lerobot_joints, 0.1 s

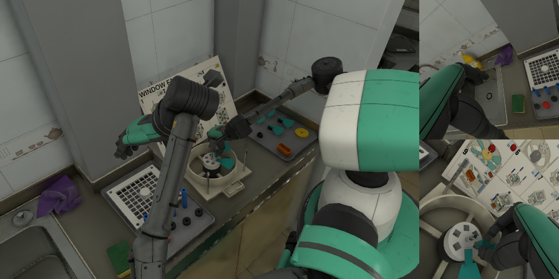R joints 98 60 -110 119 41 -75 91, 498 -240 871, 0 -8 -100, 93 -36 3, 3, tips 16 34 124, 16 57 126, 7 45 63, -10 43 56, -22 42 51. L joints 107 49 -50 114 81 -114 57, 424 172 1247, 0 0 -100, -100 0 0, 96, tips 15 12 123, 21 -106 124, 4 -106 125, -13 -107 122, -28 -104 102. Torso joints 252. Base. Camera 110 507 1719, 36 -64 -69, -87 -49 1
{"right_j1.pos": 98.0, "right_j2.pos": 59.5, "right_j3.pos": -110.3, "right_j4.pos": 118.8, "right_j5.pos": 40.8, "right_j6.pos": -74.9, "right_j7.pos": 91.5, "right_grip.pos": 3, "right_thumb_x.pos": 16.0, "right_thumb_y.pos": 33.8, "right_thumb_z.pos": 124.0, "right_index_x.pos": 16.3, "right_index_y.pos": 57.2, "right_index_z.pos": 125.6, "right_middle_x.pos": 6.7, "right_middle_y.pos": 45.3, "right_middle_z.pos": 63.2, "right_ring_x.pos": -10.0, "right_ring_y.pos": 42.6, "right_ring_z.pos": 55.7, "right_little_x.pos": -22.4, "right_little_y.pos": 41.8, "right_little_z.pos": 50.5, "left_j1.pos": 106.9, "left_j2.pos": 48.7, "left_j3.pos": -50.2, "left_j4.pos": 114.1, "left_j5.pos": 80.9, "left_j6.pos": -113.8, "left_j7.pos": 57.4, "left_grip.pos": 100, "left_thumb_x.pos": 15.1, "left_thumb_y.pos": 12.0, "left_thumb_z.pos": 123.1, "left_index_x.pos": 21.1, "left_index_y.pos": -105.7, "left_index_z.pos": 124.2, "left_middle_x.pos": 4.0, "left_middle_y.pos": -106.2, "left_middle_z.pos": 125.3, "left_ring_x.pos": -12.5, "left_ring_y.pos": -106.9, "left_ring_z.pos": 121.6, "left_little_x.pos": -28.1, "left_little_y.pos": -104.4, "left_little_z.pos": 102.2, "t1.pos": 251.9, "forward.pos": 0.0, "left.pos": 0.0, "turn_left.pos": 0.0}

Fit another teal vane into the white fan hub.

{"right_j1.pos": 97.2, "right_j2.pos": 59.4, "right_j3.pos": -110.8, "right_j4.pos": 119.2, "right_j5.pos": 37.8, "right_j6.pos": -75.0, "right_j7.pos": 93.3, "right_grip.pos": 0, "right_thumb_x.pos": 17.1, "right_thumb_y.pos": 41.8, "right_thumb_z.pos": 121.9, "right_index_x.pos": 17.5, "right_index_y.pos": 48.7, "right_index_z.pos": 122.8, "right_middle_x.pos": 6.7, "right_middle_y.pos": 45.3, "right_middle_z.pos": 63.1, "right_ring_x.pos": -10.1, "right_ring_y.pos": 42.4, "right_ring_z.pos": 56.4, "right_little_x.pos": -21.9, "right_little_y.pos": 41.9, "right_little_z.pos": 50.9, "left_j1.pos": 106.9, "left_j2.pos": 48.7, "left_j3.pos": -50.2, "left_j4.pos": 114.1, "left_j5.pos": 80.9, "left_j6.pos": -113.8, "left_j7.pos": 57.4, "left_grip.pos": 100, "left_thumb_x.pos": 15.1, "left_thumb_y.pos": 12.0, "left_thumb_z.pos": 123.1, "left_index_x.pos": 21.1, "left_index_y.pos": -105.7, "left_index_z.pos": 124.2, "left_middle_x.pos": 4.0, "left_middle_y.pos": -106.2, "left_middle_z.pos": 125.3, "left_ring_x.pos": -12.5, "left_ring_y.pos": -106.9, "left_ring_z.pos": 121.6, "left_little_x.pos": -28.1, "left_little_y.pos": -104.4, "left_little_z.pos": 102.2, "t1.pos": 251.9, "forward.pos": 0.0, "left.pos": 0.0, "turn_left.pos": 0.0}
